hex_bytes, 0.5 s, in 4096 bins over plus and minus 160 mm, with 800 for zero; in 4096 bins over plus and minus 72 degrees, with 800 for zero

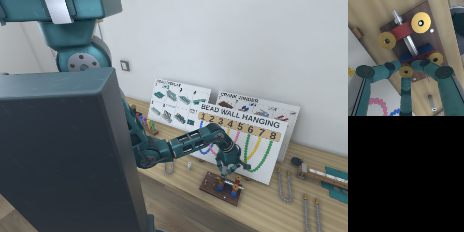R 213 658 519, 0 100 0, -100 0 -6, 22, tips 0 -19 153, 17 10 154, -17 10 153. Base. Camera 738, -2 56 83, 100 3 0

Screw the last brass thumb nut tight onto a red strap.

7FD8058037F180DD75F6A80086A7DD7797B57C184E7D17BD800800800
